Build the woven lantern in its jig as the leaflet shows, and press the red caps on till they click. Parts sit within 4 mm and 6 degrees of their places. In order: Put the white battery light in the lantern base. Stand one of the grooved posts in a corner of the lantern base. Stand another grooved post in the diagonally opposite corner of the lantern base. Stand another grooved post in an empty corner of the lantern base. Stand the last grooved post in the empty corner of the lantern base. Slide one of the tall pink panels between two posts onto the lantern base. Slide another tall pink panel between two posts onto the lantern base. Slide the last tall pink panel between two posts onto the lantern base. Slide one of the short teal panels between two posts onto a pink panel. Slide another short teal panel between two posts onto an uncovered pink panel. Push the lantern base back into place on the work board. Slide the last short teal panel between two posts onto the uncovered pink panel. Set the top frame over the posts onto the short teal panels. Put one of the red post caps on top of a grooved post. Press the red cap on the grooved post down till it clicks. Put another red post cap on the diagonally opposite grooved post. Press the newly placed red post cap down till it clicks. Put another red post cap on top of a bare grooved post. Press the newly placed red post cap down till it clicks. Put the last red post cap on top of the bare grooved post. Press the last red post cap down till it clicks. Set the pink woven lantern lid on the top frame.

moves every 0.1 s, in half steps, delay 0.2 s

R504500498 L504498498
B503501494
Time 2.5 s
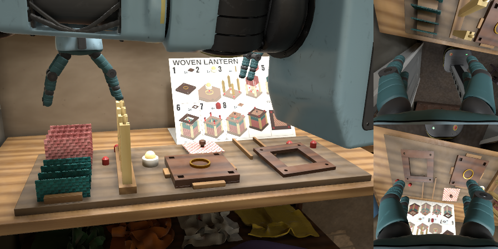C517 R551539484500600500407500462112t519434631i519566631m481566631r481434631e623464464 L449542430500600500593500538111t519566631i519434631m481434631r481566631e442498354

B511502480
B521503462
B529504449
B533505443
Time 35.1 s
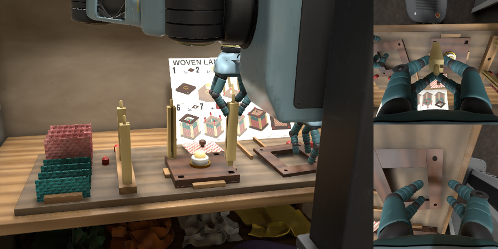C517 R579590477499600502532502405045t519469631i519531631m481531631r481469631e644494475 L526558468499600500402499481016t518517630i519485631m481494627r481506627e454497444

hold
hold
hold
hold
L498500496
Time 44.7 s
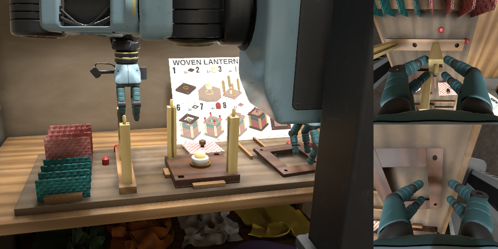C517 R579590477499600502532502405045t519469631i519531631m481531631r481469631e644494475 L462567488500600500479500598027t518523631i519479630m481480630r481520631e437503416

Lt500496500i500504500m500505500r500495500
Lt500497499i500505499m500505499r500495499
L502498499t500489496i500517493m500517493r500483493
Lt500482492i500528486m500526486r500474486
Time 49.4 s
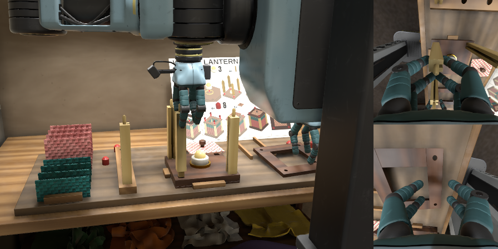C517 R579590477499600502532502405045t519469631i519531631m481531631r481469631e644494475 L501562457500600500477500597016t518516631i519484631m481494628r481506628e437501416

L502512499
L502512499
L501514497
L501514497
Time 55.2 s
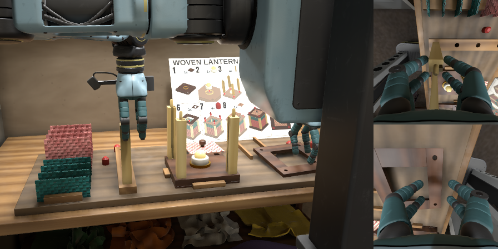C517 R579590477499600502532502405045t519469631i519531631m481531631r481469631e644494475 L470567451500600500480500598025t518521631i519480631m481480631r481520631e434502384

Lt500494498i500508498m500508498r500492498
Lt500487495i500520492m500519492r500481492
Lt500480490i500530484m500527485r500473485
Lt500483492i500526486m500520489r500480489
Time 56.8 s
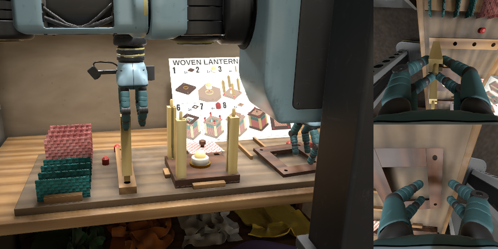C517 R579590477499600502532502405045t519469631i519531631m481531631r481469631e644494475 L470560452501600500476500597016t518516631i519483631m481494628r481506628e434502385

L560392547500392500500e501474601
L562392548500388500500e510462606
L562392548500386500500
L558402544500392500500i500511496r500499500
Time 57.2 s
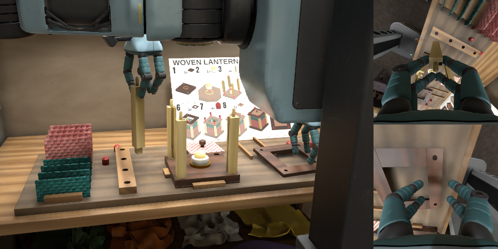C517 R579590477499600502532502405045t519469631i519531631m481531631r481469631e644494476 L477542458500600500434500575016t518516631i519483631m481493628r481507628e433500397

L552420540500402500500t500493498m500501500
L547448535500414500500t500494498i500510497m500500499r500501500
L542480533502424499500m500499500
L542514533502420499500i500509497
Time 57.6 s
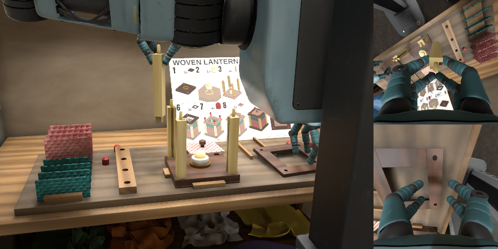C517 R579590477499600502532502405045t519469631i519531631m481531631r481469631e644494475 L486526466499600500403499523016t518516631i519483631m481493628r481507628e436493413

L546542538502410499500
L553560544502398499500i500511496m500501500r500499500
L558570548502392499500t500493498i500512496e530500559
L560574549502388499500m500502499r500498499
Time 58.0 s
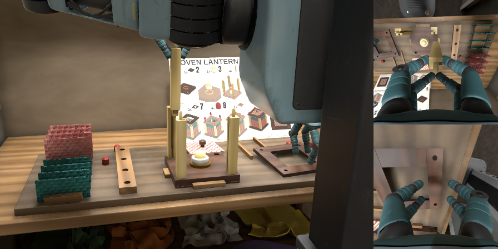C517 R579590477499600502532502405045t519469631i519531631m481531631r481469631e644494475 L493526472499600500403499476017t518516631i519483631m481492628r481508628e440490422

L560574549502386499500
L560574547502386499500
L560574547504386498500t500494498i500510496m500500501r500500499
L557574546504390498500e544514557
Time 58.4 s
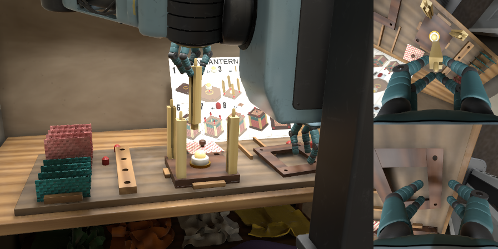C517 R579590477499600502532502405045t519469631i519531631m481531631r481469631e644494475 L503538481499600500436499424017t518516631i519483631m481493628r481507628e445491432

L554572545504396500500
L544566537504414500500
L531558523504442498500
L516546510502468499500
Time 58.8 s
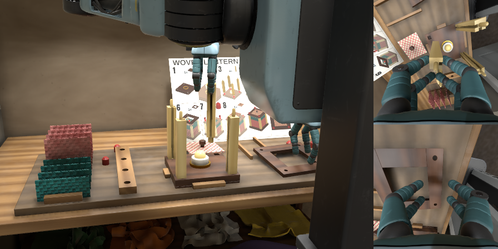C517 R579590477499600502532502405045t519469631i519531631m481531631r481469631e644494475 L512550489499600499494499400017t518516631i519483631m481492629r481507627e453493442

L506526504502486499500
hold
L502502499502498499500
hold
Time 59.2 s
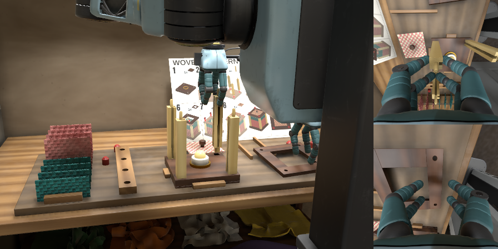C517 R579590477499600502532502405045t519469631i519531631m481531631r481469631e644494475 L516559492499600500520500402017t518516631i519483631m481492629r481507627e456496446

hold
hold
hold
hold
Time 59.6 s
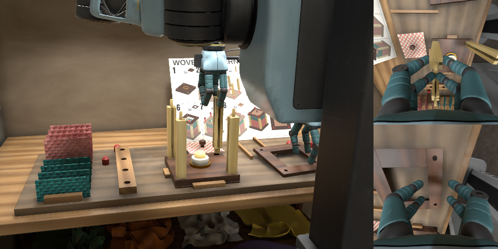C517 R579590477499600502532502405045t519469631i519531631m481531631r481469631e644494475 L516559493499600501521501402017t518516631i519483631m481492629r481507627e456496446

hold
hold
L498500496
hold
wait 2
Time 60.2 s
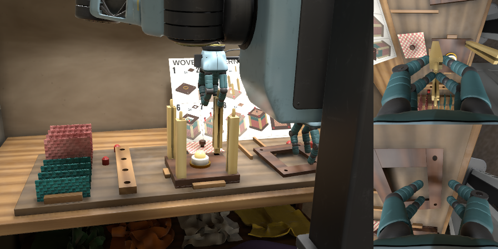C517 R579590477499600502532502405045t519469631i519531631m481531631r481469631e644494475 L516559492499600501521501402017t518516631i519483631m481492629r481507627e456496446

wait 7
L501500497
L500504496
L502508495
L500512496
L500512496
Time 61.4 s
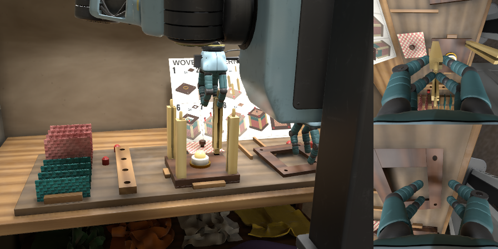C517 R579590477499600502532502405045t519469631i519531631m481531631r481469631e644494475 L516560492499600501521501402017t518516631i519483631m481492629r481507627e456496446

L500512496
L501512497
L501514497
L500514500
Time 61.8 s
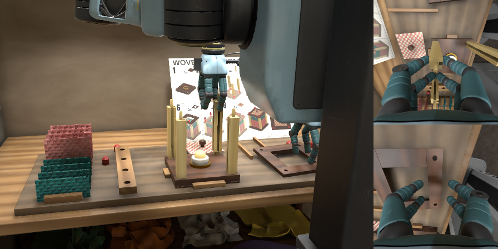C517 R579590477499600502532502405045t519469631i519531631m481531631r481469631e644494475 L516562492499600501521501402017t518516631i519483631m481492629r481507627e456497446

L499512498
L499510498
L501506497
L501498497t500493498i500512496m500502498r500499500
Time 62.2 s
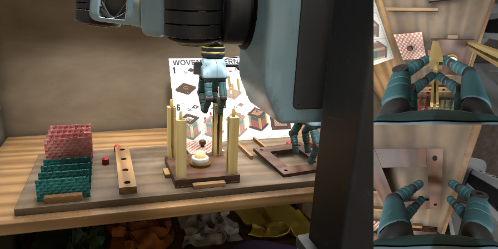C517 R579590477499600502532502405045t519469631i519531631m481531631r481469631e644494475 L516564492499600501521501402017t518516631i519483631m481492629r481507627e456498446

Lr500498500
hold
hold
hold
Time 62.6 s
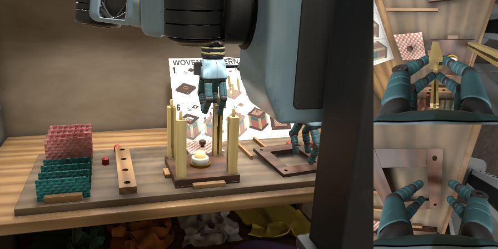C517 R579590477499600502532502405045t519469631i519531631m481531631r481469631e644494475 L516564492499600501521501402016t518516631i519483631m481493628r481507627e456499446

hold
Lt500494498i500511496
Lt500497499i500505498m500501500r500499500
Lt500501500i500499500m500499500r500501500
Lt500503500i500497500m500497500r500503500
Lt500505500i500496500m500495500r500505500
Lt500508500i500492500m500488502r500512502
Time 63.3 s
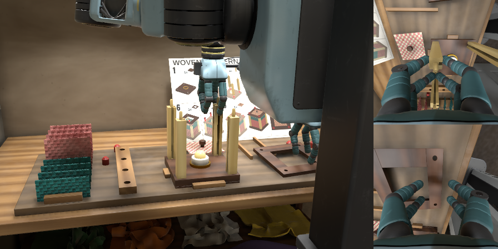C517 R579590477499600502532502405045t519469631i519531631m481531631r481469631e644494475 L516564492499600501521501402019t518517631i519482631m481492628r481507628e456499446

Lt500506500i500494500m500487502r500513502
Li500496500m500489502r500512502
Li500499500m500493502r500508502
Lm500496501
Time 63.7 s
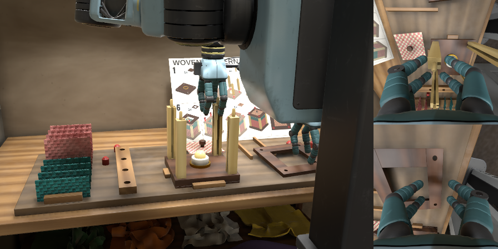C517 R579590477499600502532502405045t519469631i519531631m481531631r481469631e644494475 L516564492499600501521501402033t518525631i519476631m481482630r481518629e456499446

Lm500497501
hold
Lr500501500
hold
hold
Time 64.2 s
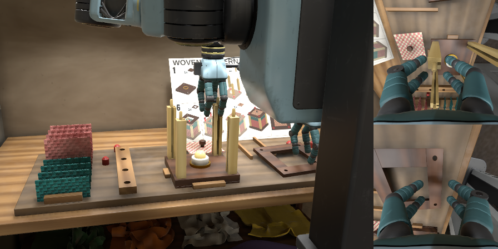C517 R579590477499600502532502405045t519469631i519531631m481531631r481469631e644494475 L516564492499600501521501402033t518525631i519475631m481476631r481524631e456499446

hold
L501478497
L496454497
L482424495
L458410491t500495500i500505500m500505500r500495500
L422426484
L389456479t500495500i500505500m500505500
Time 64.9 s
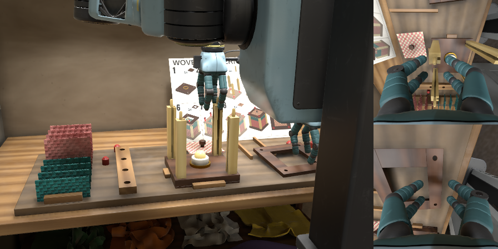C517 R579590477499600502532502405045t519469631i519531631m481531631r481469631e644494475 L515558492499600501520501402033t518525631i519475631m481476631r481524631e455496445

L368482478m500502500e436498415
L367496476t500494498i500509497m500509497r500491497
L382502478t500497500i500503500m500502500r500497500
L396508480t500493498i500510497m500510497r500490497
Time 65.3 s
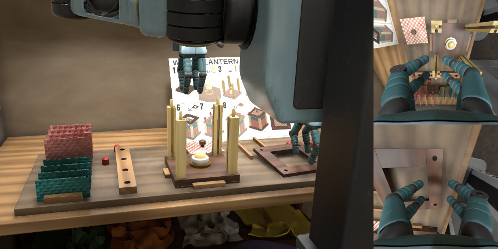C517 R579590477499600502532502405045t519469631i519531631m481531631r481469631e644494475 L500549489500600501520501402023t518520631i519480631m481480631r481520631e446494434

L391518480498500501500t500501501i500498501m500498501r500502501
L380528479i500498501m500498501r500502501
L367536476t500503501
L362540474
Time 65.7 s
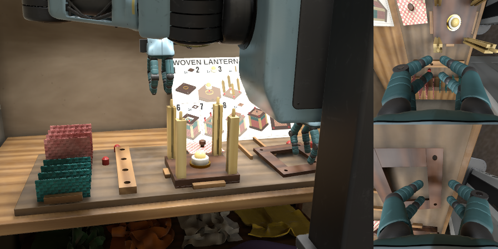C517 R579590477499600502532502405045t519469631i519531631m481531631r481469631e644494475 L481550486500600501520501402011t518514630i519487630m481487629r481513629e439496422

L359542473
L359542473
L358540474
L360540475
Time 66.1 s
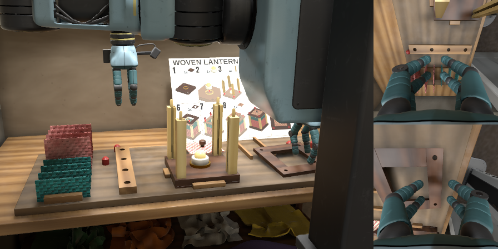C517 R579590477499600502532502405045t519469631i519531631m481531631r481469631e644494475 L458556483501600500520500402018t518517631i519483631m481483631r481516631e435500409

L370542477
L384544479
L417546483
L451544490
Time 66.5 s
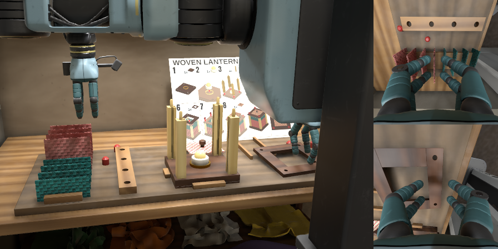C517 R579590477499600502532502405045t519469631i519531631m481531631r481469631e644494475 L435563479501600500520500402018t518517631i519483631m481483631r481517631e434502402

L480532494
hold
hold
L502500499500498500500
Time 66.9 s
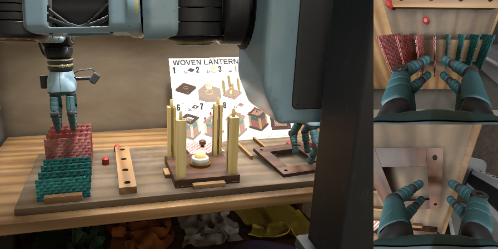C517 R579590477499600502532502405045t519469631i519531631m481531631r481469631e644494475 L424571477500600500521500402018t518517631i519483631m481483631r481517631e434503402

hold
L502498499
hold
hold
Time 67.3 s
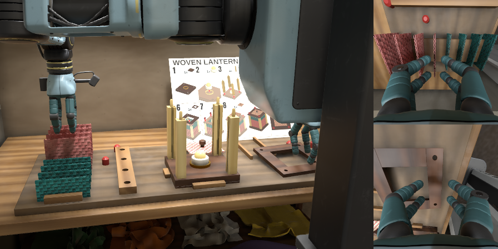C517 R579590477499600502532502405045t519469631i519531631m481531631r481469631e644494475 L423572477500600500521500402018t518517631i519483631m481483631r481517631e434503402

hold
L504496498
hold
hold
L504498498
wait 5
L503518501500502500500
L504536503t500499500
L504548503t500496499i500506498m500506498r500494498e500502520
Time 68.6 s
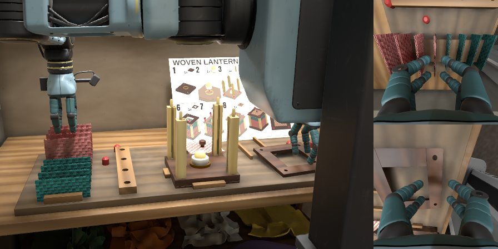C517 R579590477499600502532502405045t519469631i519531631m481531631r481469631e644494475 L424571477500600500521500402018t518517631i519483631m481483631r481517631e434503402

L503544501t500497500i500502500m500502500r500498500
L503528501t500495498i500508497m500508497r500492497
Lt500501501i500499501m500499501r500502501
L504504498t500496499i500507498m500507498r500494498
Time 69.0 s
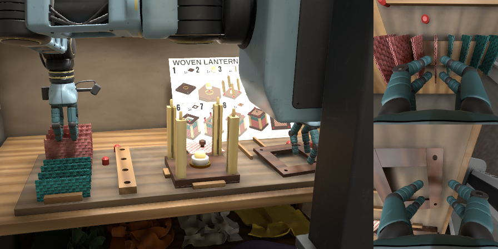C517 R579590477499600502532502405045t519469631i519531631m481531631r481469631e644494475 L424578478500600500520500402012t518515631i519486630m481486630r481514630e434504404

Lt500498501i500501502m500501502r500499502
Lt500496500i500502501m500502501
Lt500497501i500502502m500502502r500499502
Lt500496501i500504501m500504501r500496501
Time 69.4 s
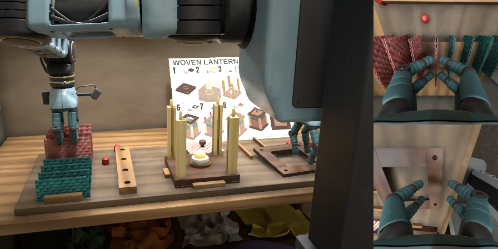C517 R579590477499600502532502405045t519469631i519531631m481531631r481469631e644494476 L424580478500600500521500402005t518512630i519490630m481490630r481511629e434504405

Lt500496500i500505500m500505500r500495500
Lt500499500i500501500m500505500r500494500
L501498497t500495497i500509496m500509496r500492496
Lt500489494i500517491m500517491r500484491
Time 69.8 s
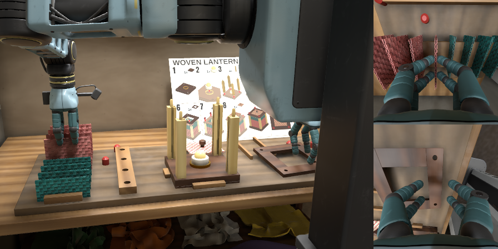C517 R579590477499600502532502405045t519469631i519531631m481531631r481469631e644494476 L424580478500600500520500402001t518509632i519491632m481491632r481509632e434504405

Lt500485492i500524486m500523486r500478486
Li500522487r500478487
hold
Lm500521488
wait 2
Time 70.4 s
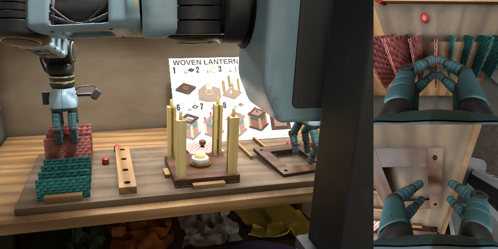C517 R579590477499600502532502405045t519469631i519531631m481531631r481469631e644494476 L424580478500600500520500402000t518507630i519493631m481493631r481508631e434504404

L505476497
L513452499500504500500
L541428498500518500500
L572414499498532501500
L602412501498544501500
L619416500498552501500
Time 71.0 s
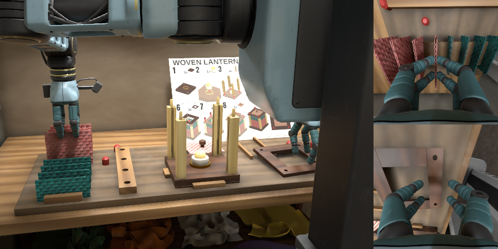C517 R579590477499600502532502405045t519469631i519531631m481531631r481469631e644494476 L426574478500600500518500402000t518507630i519493631m481493631r481508631e434503403

L630420499500558500500
L633422497500560500500
L633420497499560498500
Re500498500 L633422497497560499500e509476547
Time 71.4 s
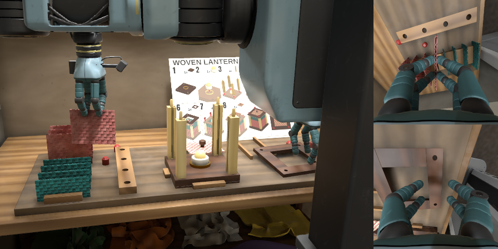C517 R579590477499600502532502405045t519469631i519531631m481531631r481469631e644494476 L444560478499600500490500400000t518507630i519493631m481493631r481508631e434501402

L636422498497560499500e511472557
L636422498499560498500e516468563
L636424498499560498500e522466571
L638426498499560498500e530462579
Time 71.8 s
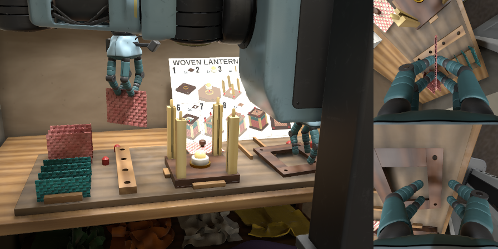C517 R579590477499600502533502405045t519469631i519531631m481531631r481469631e643493476 L465548478499600500457500410000t518507630i519493631m481493631r481508631e435498408

L641434496497562499500e539460588
L647444498497564499500e548462594
L649460497499568498500e558466596
L651474498499568498500e567470597
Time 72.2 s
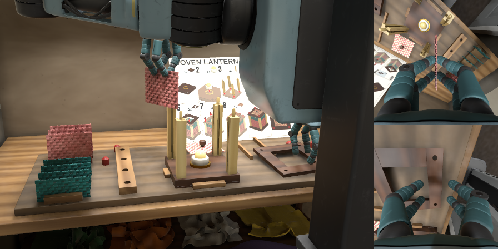C517 R579590477499600502533502405045t519469631i519531631m481531631r481469631e643493476 L487536478499600500429500429000t518507630i519493631m481493631r481508631e439492420

L646486496499566498500e574474592
L631498496499558498500
L598516496499542498500
L560530496501526497500
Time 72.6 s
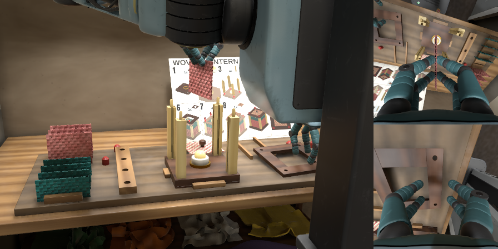C517 R579590477499600502532502405045t519469631i519531631m481531631r481469631e643493476 L511530479499600500408499460000t518507630i519493631m481493631r481508631e449486436

L530528497501514497500
Lt500487494m500521487
hold
hold
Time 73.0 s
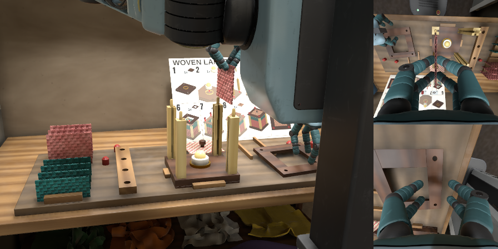C517 R579590477499600502532502405045t519469631i519531631m481531631r481469631e644494475 L524534478499600500402499479000t518507630i519493631m481493631r481508631e456487444

hold
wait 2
L498500496
hold
hold
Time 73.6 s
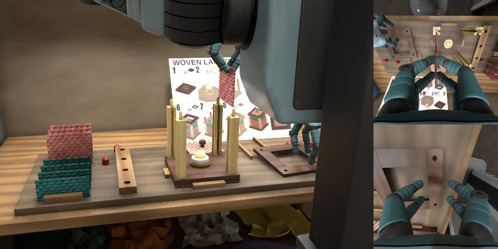C517 R579590477499600502532502405045t519469631i519531631m481531631r481469631e644494475 L524534478500600500402500480000t518507630i519493631m481493631r481507631e457487444

L499500498
hold
hold
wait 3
L501502497
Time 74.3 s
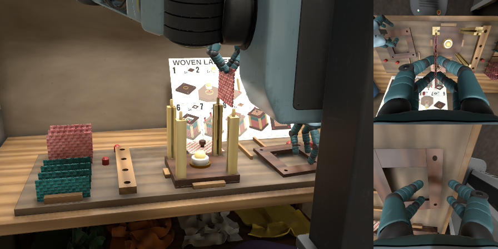C517 R579590477499600502532502405045t519469631i519531631m481531631r481469631e644494475 L524535478500600500402500480000t518507630i519493631m481493631r481507631e456487444

L500506496
L502510495
L502512495
L502512495
L500514496
